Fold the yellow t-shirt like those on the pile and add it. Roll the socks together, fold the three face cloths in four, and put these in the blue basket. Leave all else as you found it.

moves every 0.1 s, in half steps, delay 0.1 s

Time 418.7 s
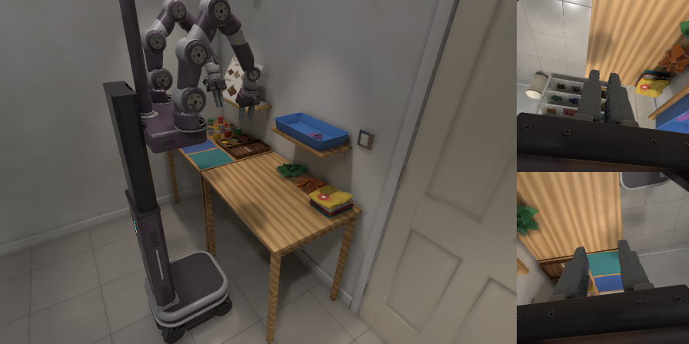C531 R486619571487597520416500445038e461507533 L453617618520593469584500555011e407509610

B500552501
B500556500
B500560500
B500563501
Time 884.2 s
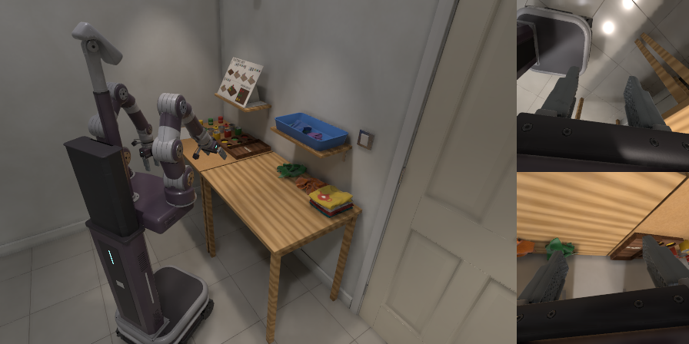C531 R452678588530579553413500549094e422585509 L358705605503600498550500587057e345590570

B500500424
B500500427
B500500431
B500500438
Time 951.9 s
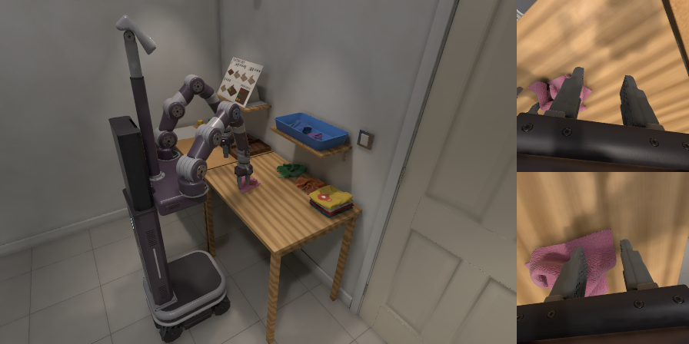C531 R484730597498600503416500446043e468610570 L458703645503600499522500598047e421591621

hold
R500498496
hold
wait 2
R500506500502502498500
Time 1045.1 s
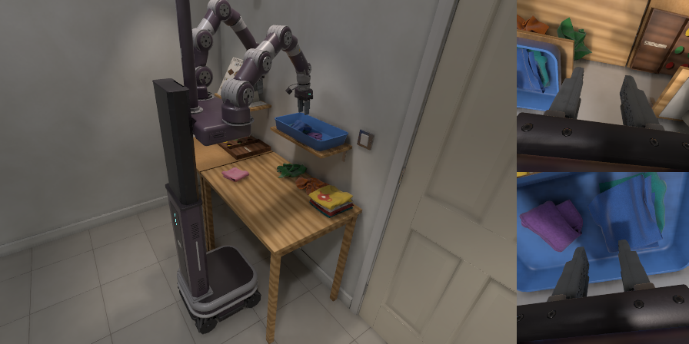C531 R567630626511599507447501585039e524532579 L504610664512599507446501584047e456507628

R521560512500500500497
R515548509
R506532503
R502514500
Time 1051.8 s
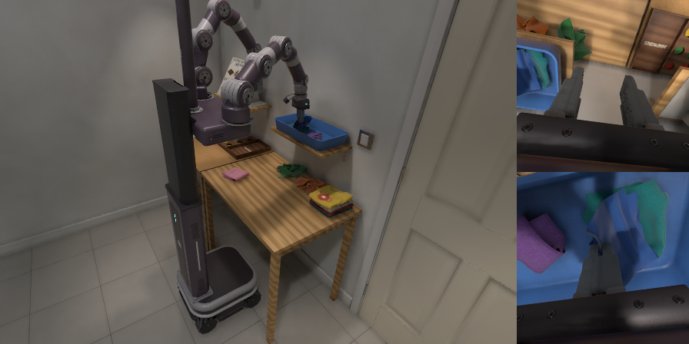C531 R564642631510599506446500584003e525541585 L504610664512599507446501584047e456507628

R493446509
R493444507
R494444505500502498500
R496444502
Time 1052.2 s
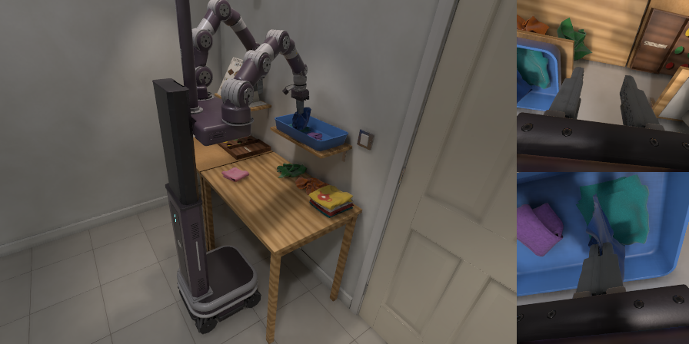C531 R563630634511599507446500584003e521535583 L504610664512599507446501584047e456507628

R496446500502500500500
R496458500
R498472498500500500500
R500486498
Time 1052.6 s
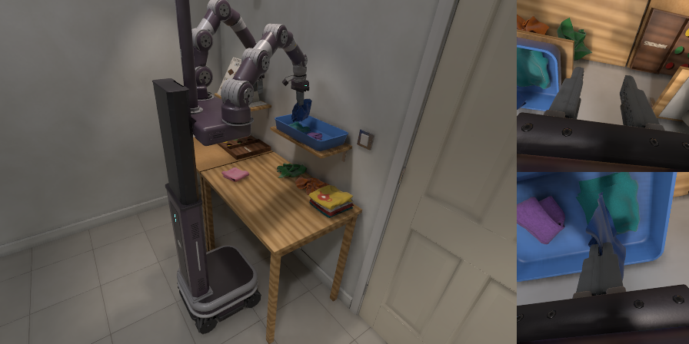C531 R562619634511599508446499584003e519529580 L504610664512599507446501584047e456507628

hold
hold
hold
hold
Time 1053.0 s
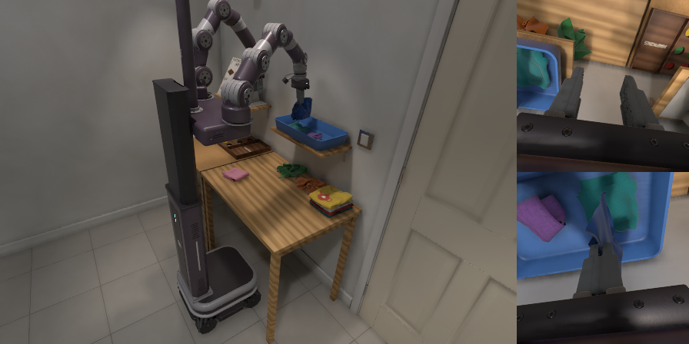C531 R562618635512599508446500584003e519529580 L504610664512599507446501584047e456507628

hold
hold
hold
hold
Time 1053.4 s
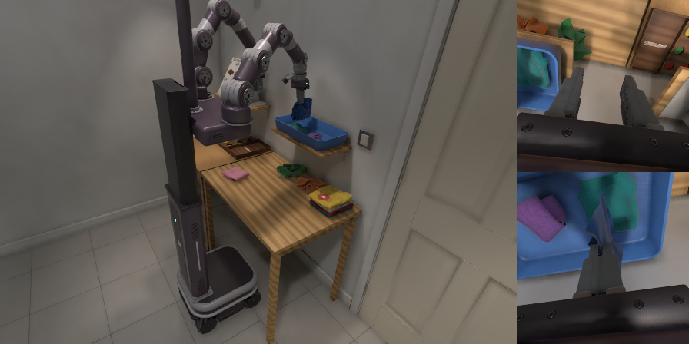C531 R562618635512599508446500584003e519529580 L504610664512599507446501584047e456507628

hold
hold
hold
hold
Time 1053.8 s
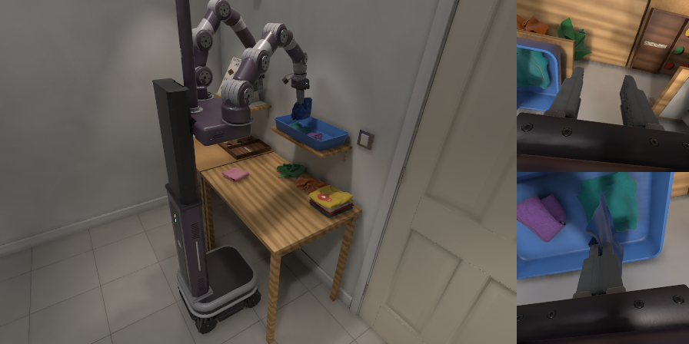C531 R562618635512599508446500584003e519529580 L504610664512599507446501584047e456507628

hold
R499486488500498498500 L516500494
R500472478500494498500 L533502493
R502458464500490500500 L557508488
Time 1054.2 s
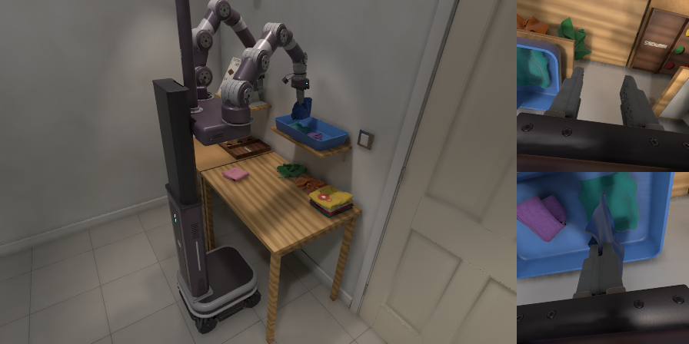C531 R562617634512599508446500584003e518528579 L505610664512599507446501584047e457508628

R503450449500488500500 L581512484502502500497
R504458439498482502500 L586516477
R502470436496476502500 L583520470
R499480434496472502500 L581524466
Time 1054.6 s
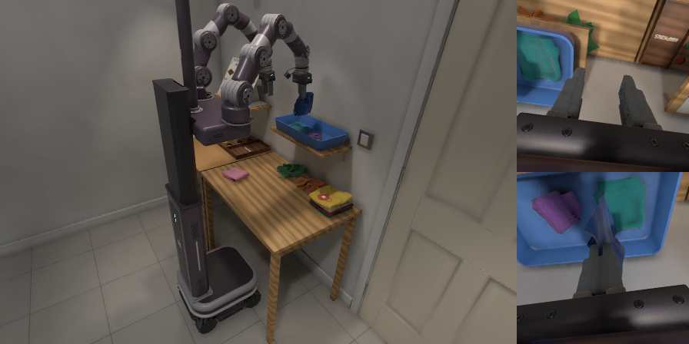C531 R563608625511599509437500578003e516519571 L520613661511599507446499584044e467513629

R495484430496468502500 L581526464
R493488430494468503500 L575530464
R493490430494468503500 L569534467
R491494435496466502500 L558536476
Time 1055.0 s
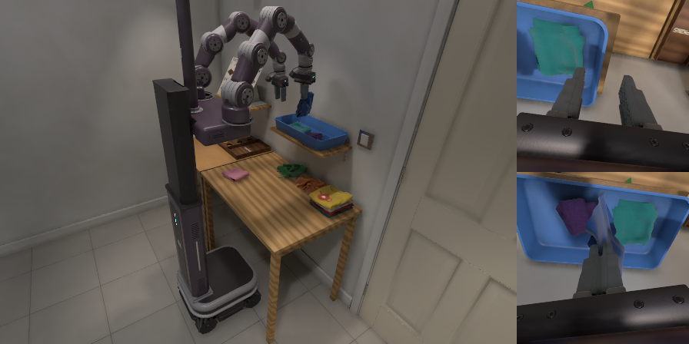C531 R562605610507599509422500562003e515513562 L538619654511599508446499584044e480521628

R488496439496466502500 L547538485
R486498441494468501500 L535542492
R484498445494468501500 L528546497498500496497
R485498447494468501500 L524550500496500496500
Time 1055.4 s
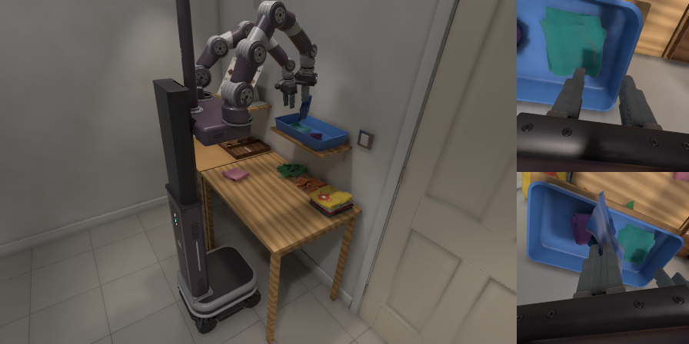C531 R560604597504600508409500541003e513509555 L550628650511599507446499584044e490531628

R483498449494468501500 L522556500
R483498453494468501500 L518560500498502498500
R481500456494468501500 L514560501498502498500
R484500465496476500500 L508548501498500498500
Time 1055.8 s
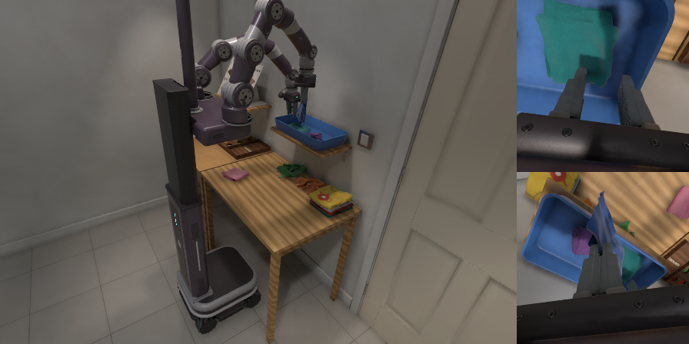C531 R557604586502600506402501518003e510506550 L555640650511599505447502585041e496541630

R488498479498484500500 L502530502
L498514500
R496498496
hold
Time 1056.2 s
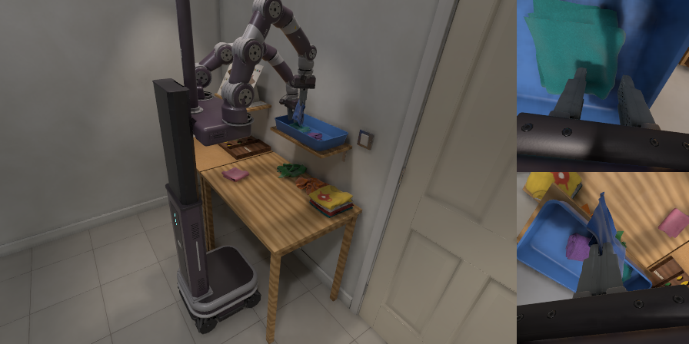C531 R555604581501600504400501504003e508505547 L557648651512599504447503584041e499547631

hold
hold
R498498500500498500500
L496498500
L494498503
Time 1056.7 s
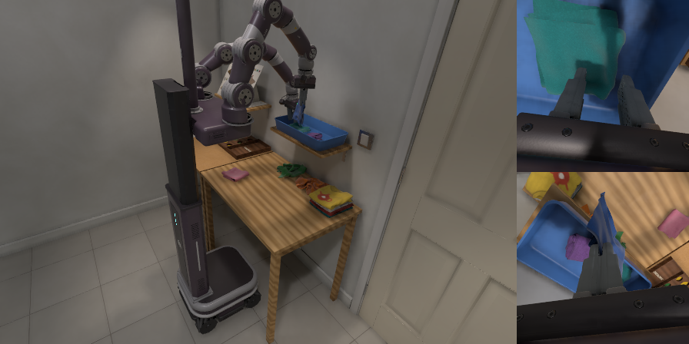C531 R555604581501600504400500504003e508505547 L557648651512599504447503585041e499547631

hold
hold
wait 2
L498504498
L498510498
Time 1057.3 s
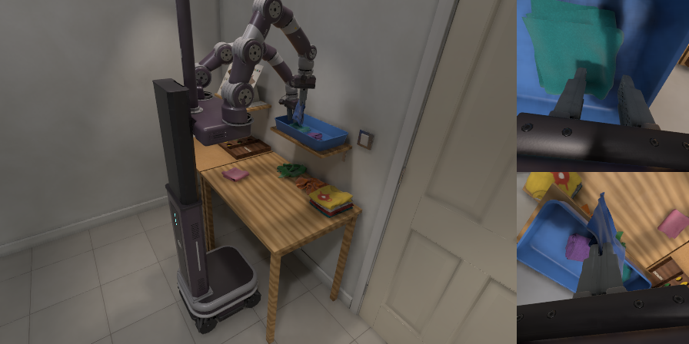C531 R555604581501600504400500504003e508505547 L556648651512599504447503585041e498547631

L498518496498500502500
L498526496
L496530496498500502500
L496526496498500502500
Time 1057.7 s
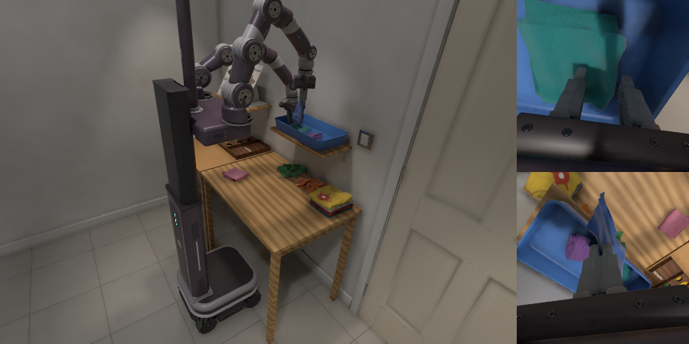C531 R555604581501600504400500504003e508505547 L556653650511599503447503584041e500550631

L496520498
L498512498
L498506498500500500500
hold
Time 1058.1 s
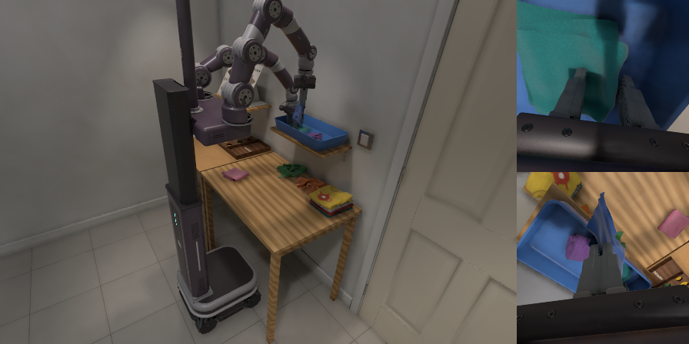C531 R555604581501600504400500504003e508505547 L556657650509600502447503584041e501554632

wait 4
L498500500
hold
L498502500
L498502498
L498502496500500500497
L500502496
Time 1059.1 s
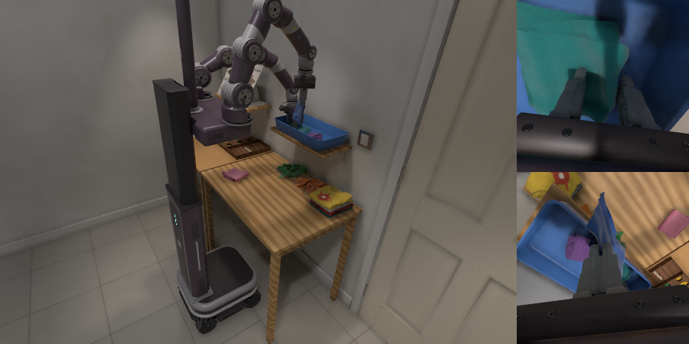C531 R555604581501600504400500504003e508505547 L556657650509600502447503584041e501555632

L500502496500500500496
L500502496
L500500496500500500497
L499502494
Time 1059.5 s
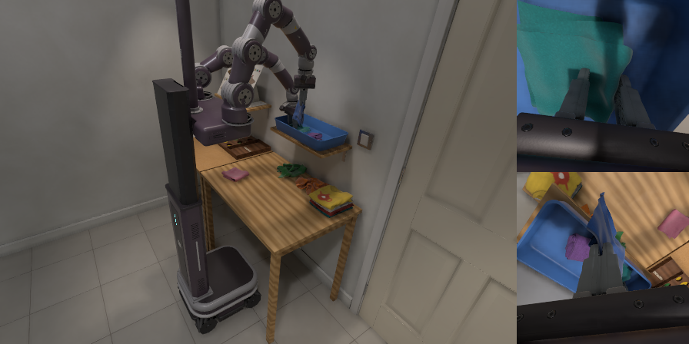C531 R555604581501600504400500504003e509505547 L557657649509600502447504584031e501555632

L500502496500500500496
L500502496
L500500496502500500496
L500502496
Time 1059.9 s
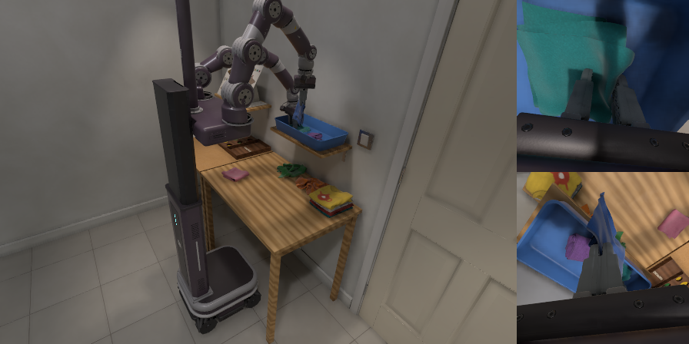C531 R555604581501600504400500504003e508505547 L557657648509600501447504584023e502555631

L500502496500500500497
L500502496
L500502496500500500496
L500500496
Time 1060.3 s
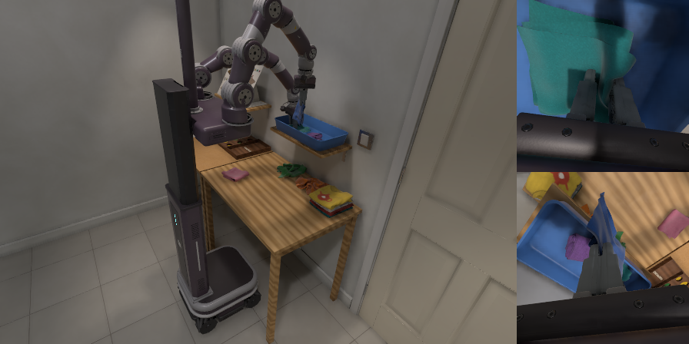C531 R555604581501600504400500504003e508505547 L558657648509600502447504585016e502555631

L500500496500500500496
L502502496
L500502496500500500497
L499500494
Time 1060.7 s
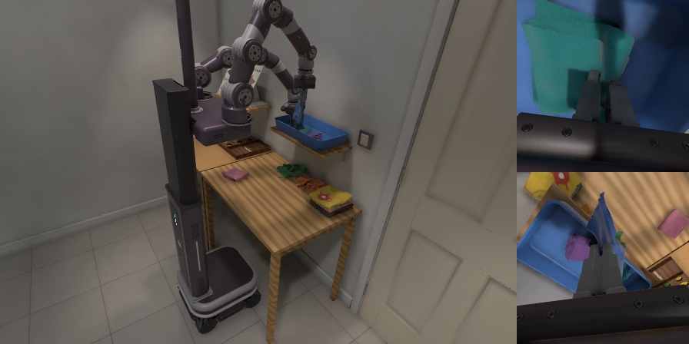C531 R555604581501600504400500504003e508505547 L558657647509600502447504585010e502555630

L499500494500500500495
L500502496500500500495
hold
hold
L498500498
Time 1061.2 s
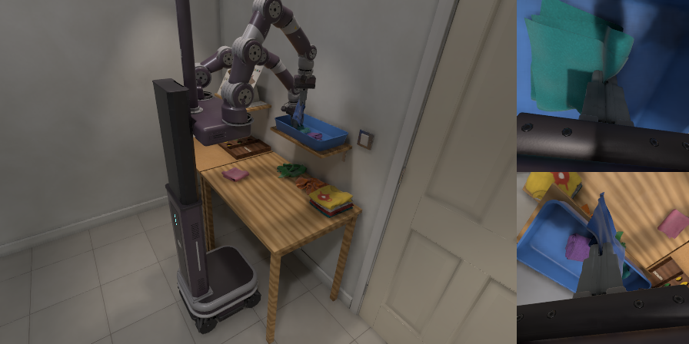C531 R555604581501600504400500504003e508505547 L559657646509600502447504585004e502556630

L498500498500500500490
L498502498
hold
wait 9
L498490498502500500500
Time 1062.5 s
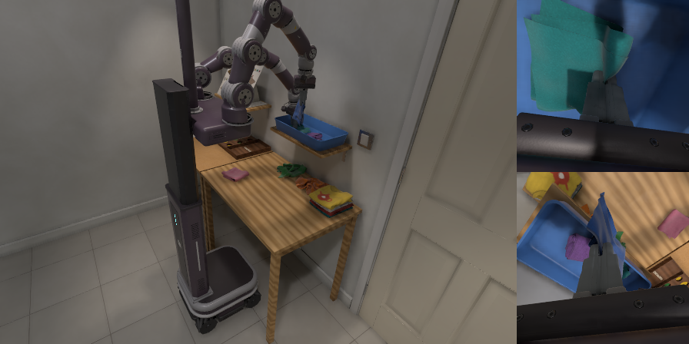C531 R555604581501600504400500504003e508505547 L559657646509600501447504585003e502556630

L498480498504500500500
L500462496506500499500
L501448492506498499500
L503442490
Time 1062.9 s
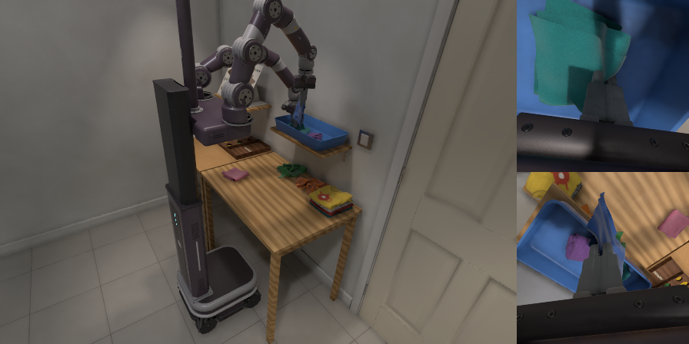C531 R555604581500600504400500504003e508505547 L559653646509599504447502585003e502552628

L505442487502500500500
L505442485502500500500
L504444483502500500500
L505444485
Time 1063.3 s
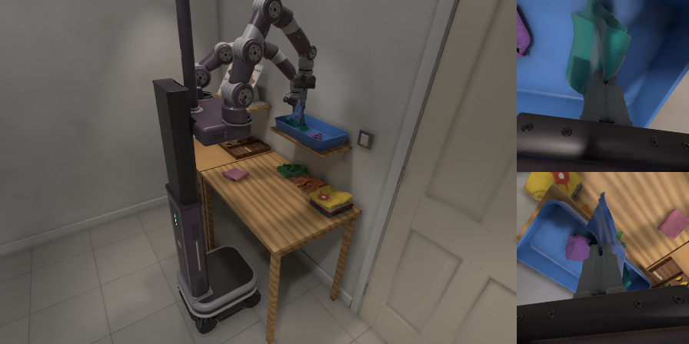C531 R555604581501600504400500504003e508505547 L560641643510599506446500584003e499544625

L503444488502500498500
L499442490
L497442492
L497442494500500500500
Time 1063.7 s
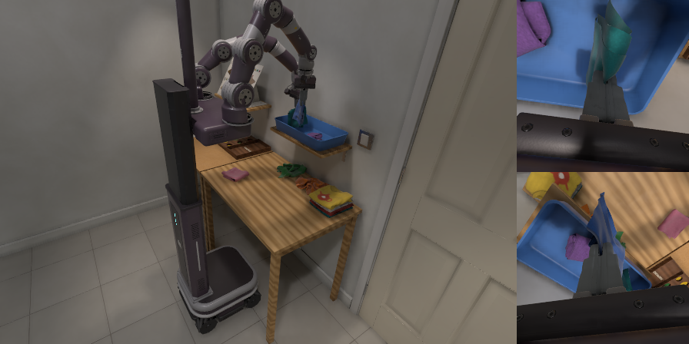C531 R555604581500600504400500504003e508505547 L561628640512599508446500584003e496537623

L498444496
L496456496
L496472498
L496486498
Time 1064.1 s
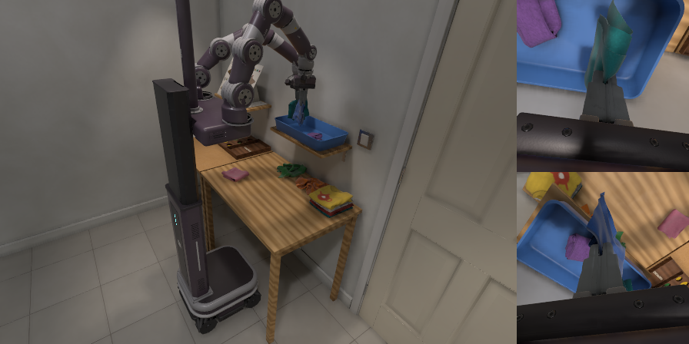C531 R555604581501600504400500504003e508505547 L561617639512599508446500584003e493531621

hold
hold
L498498500
hold
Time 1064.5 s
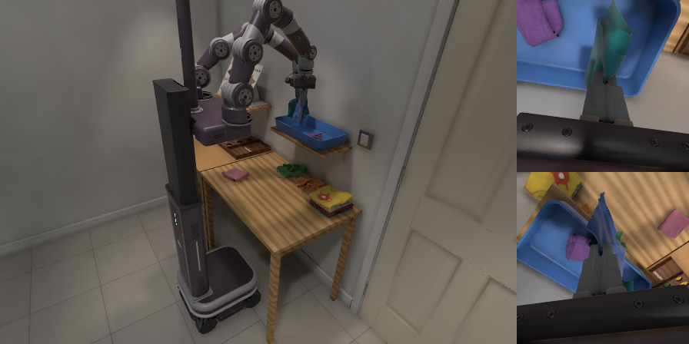C531 R555604581501600504400500504003e508505547 L561616639512599508446500584003e492530621

hold
hold
hold
hold
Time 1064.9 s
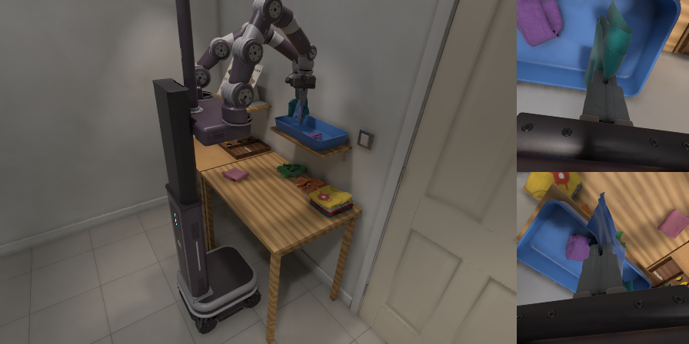C531 R555604581501600504400500504003e508505547 L561615639512599508446500584003e492530621

hold
R496498500500498500500 L490490503500506500500
R496496500500494500500 L482478506500514500500
R496496500498490500500 L471462511500524502500
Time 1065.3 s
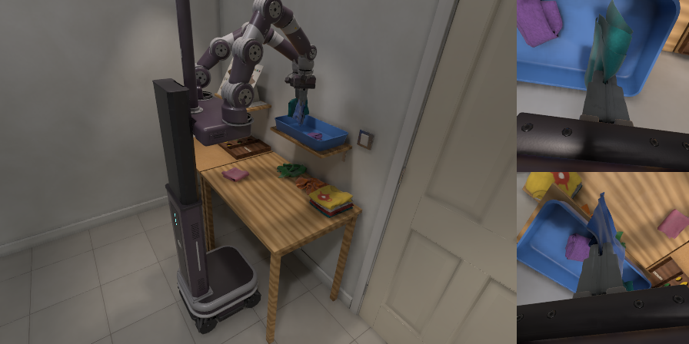C531 R555604581500600504400500503003e508505547 L561615639512599507448500585003e492530621

R496496502498488498500 L463452516500534504500
R496496502500486498500 L460456518498538504500
R496496502500484500500 L460466518498538504500
R496496502498484500500 L461478516500538504500
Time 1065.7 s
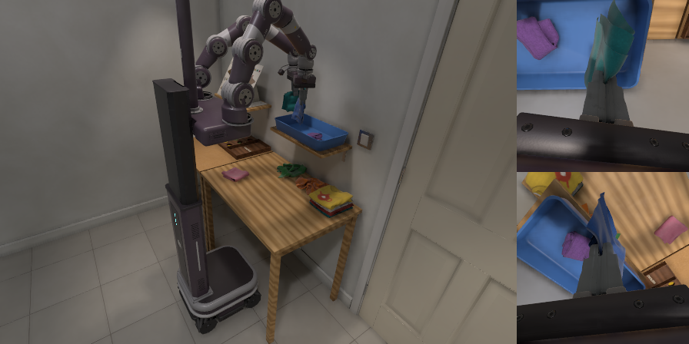C531 R555603581501600503400501495003e508505548 L554606643512599504468500595003e485523623

R496498502498486500500 L461488516500538504500
R496498502500486500500 L461492514501540506500
R496496500500486500500 L463492514502538504500
R496496500500486498500 L465494514502538504500
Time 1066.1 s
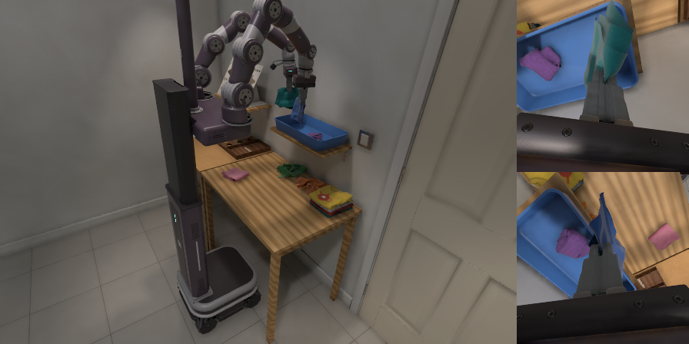C531 R555603582500600502401500483003e509505548 L546603646510600501498499600003e480519625

R496496502500484498500 L463494514502538504500
R496496502498484500500 L463494514502538504500
R496496500498486500500 L465496514502538504500
R496498500500486500500 L465496516502538504500
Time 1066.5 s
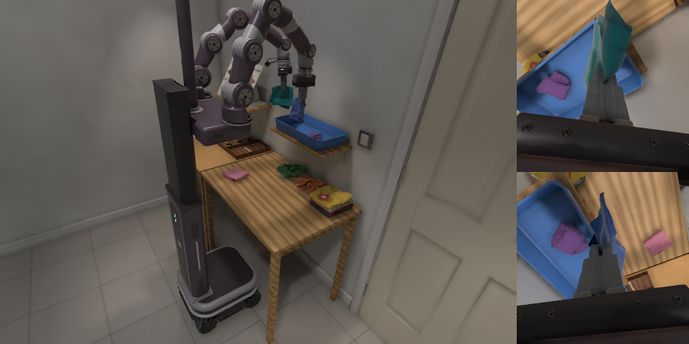C531 R554603583500600502404500472003e508505548 L538602649507600500527498596003e476516626

R496498502500484500500 L467496513502538504500
R498496502498484500500 L467496513500538504500
R498496500498486498500 L467496511500538504500
R496496500500486498500 L467496511502538504500
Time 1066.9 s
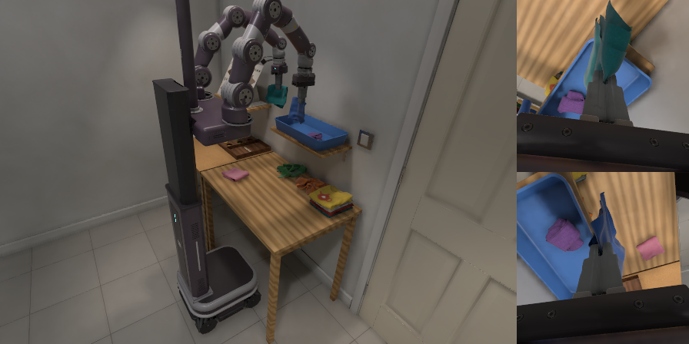C531 R554602583500600501408500462003e508505549 L532602653505600500553498585003e472514627

R496496500500484500500 L467496511502538504500
R496496500500484500500 L469498511502538504500
R496498500498486500500 L471498511502536504500
R498498500498490500500 L479498508502528502500
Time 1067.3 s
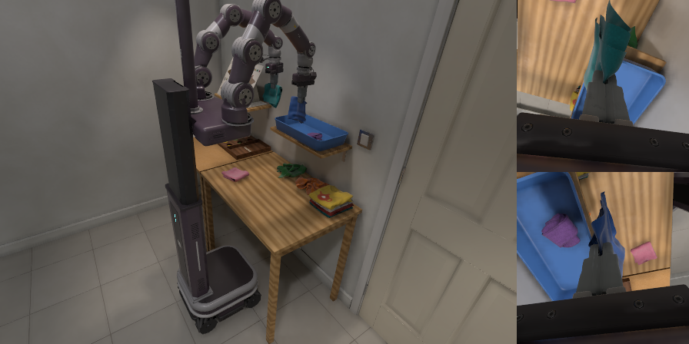C531 R554602584500600500413500451003e508505549 L525602655502600500575499566003e469512628

R498498502500494500500 L486498503500518502500
R498498500 L492498501500510502500
hold
hold
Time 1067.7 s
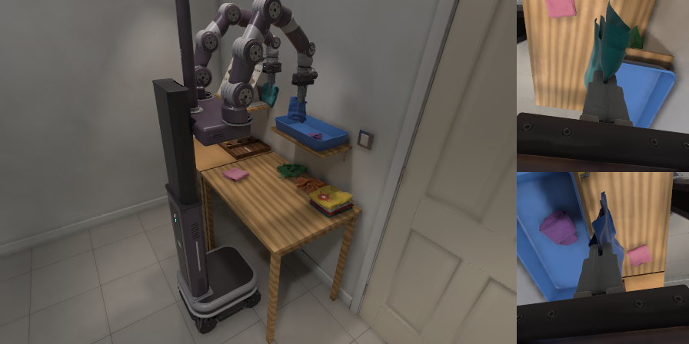C531 R554602584500600500415500447003e508505549 L522601657500600500585500553003e468512628

hold
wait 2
R496498500500498500500
hold
R496498498
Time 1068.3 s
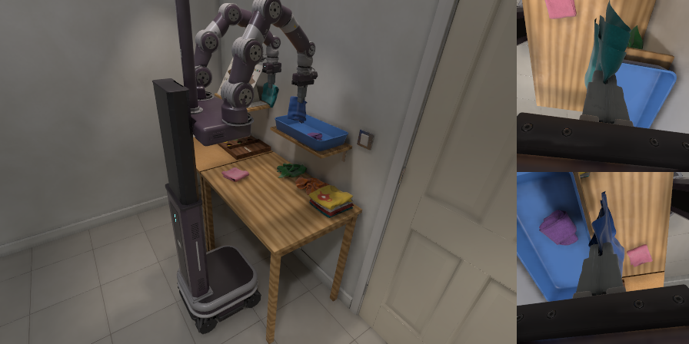C531 R554602584500600500415500447003e508505549 L522601657500600500585500553003e468512628

hold
hold
hold
B499500500
B493502500
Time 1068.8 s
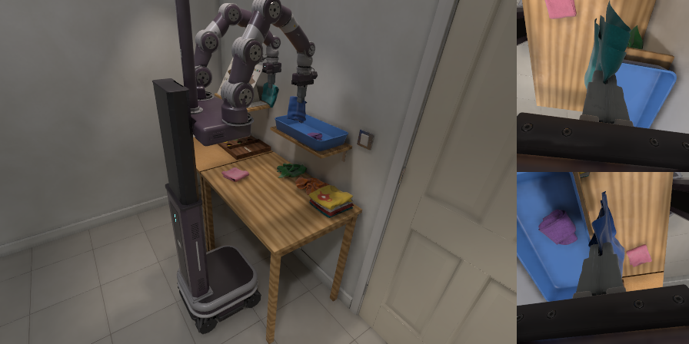C531 R554602584500600500416500446003e508505549 L522601657500600500585500553003e468512628

B480505500
B467509500
B455512500
B448514500
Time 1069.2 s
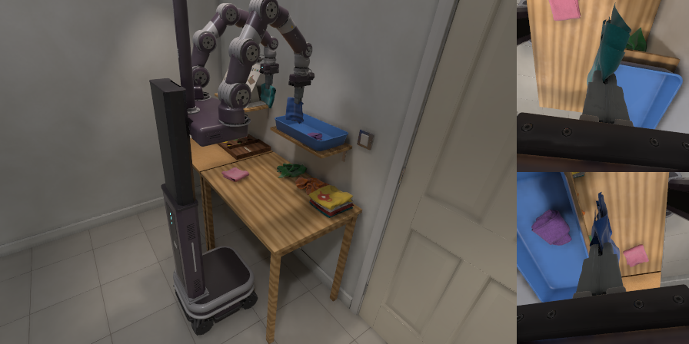C531 R548602582499600499416499446003e499505546 L516602655499600500585501553003e459511625

L490498497500500498500 B443515500
L500500502 B443515500
R509504505500500500500 B447514500
L508502503 B455512500
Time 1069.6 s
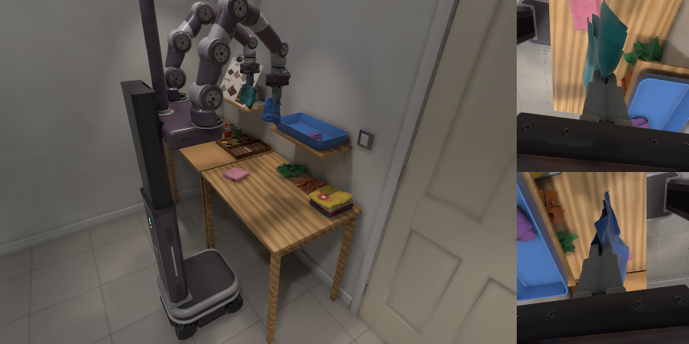C531 R521601573500600500416500446003e476505539 L489601646501600500585499553003e436512618

B465509500
B477506500
hold
B499506500
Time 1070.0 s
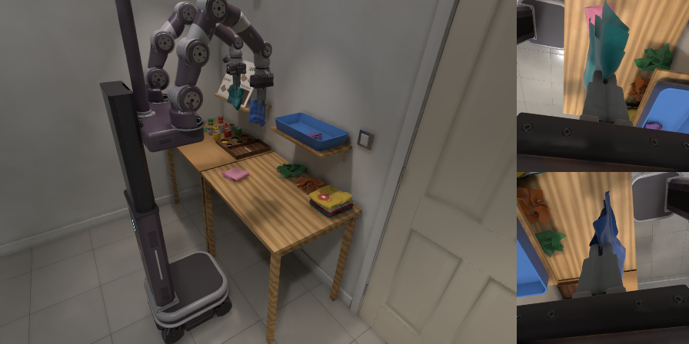C531 R505601569501600500415500447003e461505534 L473601641501600500584499553003e421512613

B501515500
B501526500
B500536500
B500545500
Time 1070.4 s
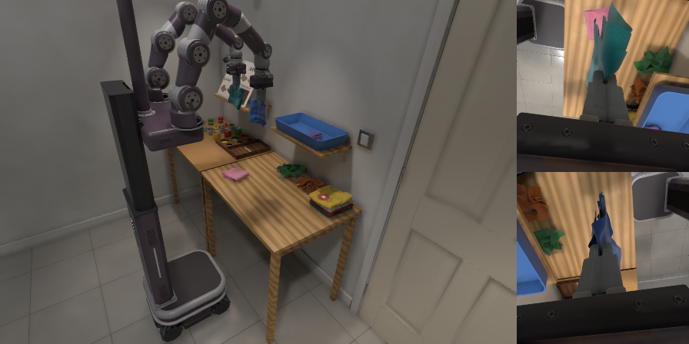C531 R505602573499600500415499447003e458505540 L473602646500600501585500553003e417512618

B500552500
B500558500
B500562500
R504500500 B500564499
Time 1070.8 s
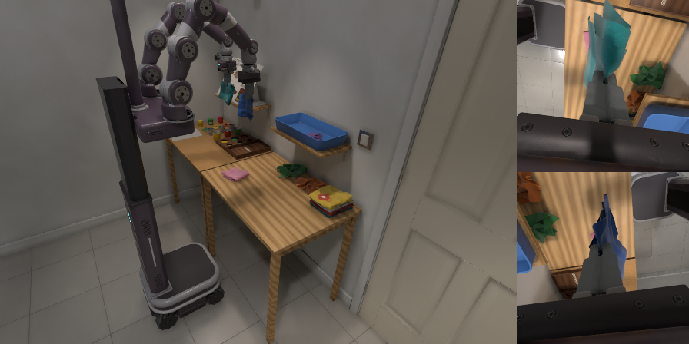C531 R490601593500600500416500446003e445505558 L459601665501600500584499554003e405512637

B500564499
B500563500
B500561500
B500556500
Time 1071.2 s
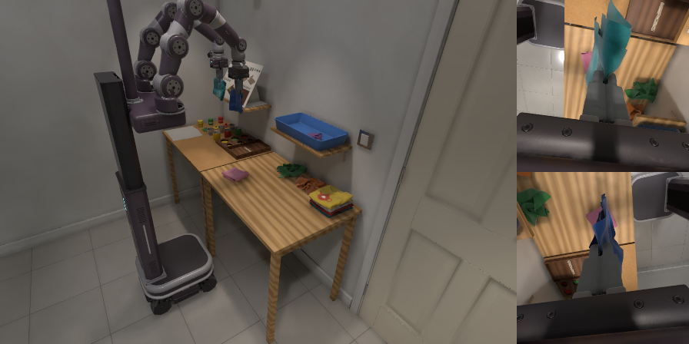C531 R477602617500600500415500447003e430505581 L445602689500600500585500553003e390512660

B500549500
B500541500
B500532500
B500523500
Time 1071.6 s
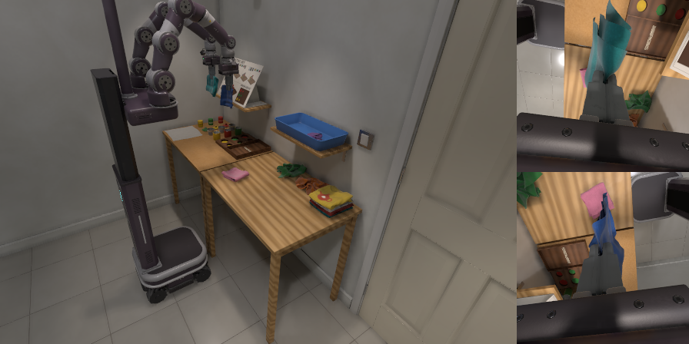C531 R464602636500600499415500447003e419505600 L432602708501600500585499553003e379512679

B500512500
hold
hold
hold
